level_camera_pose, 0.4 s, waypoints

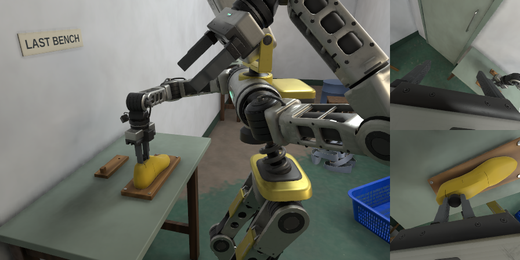R -197 472 894, 0 100 0, 45 0 89, 26. L -8 90 482, -74 66 -9, -20 -9 98, 110. Base. Camera 592, -1 38 92, 100 2 0
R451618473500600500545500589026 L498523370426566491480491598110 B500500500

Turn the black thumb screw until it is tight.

R451618474500600500598500520000
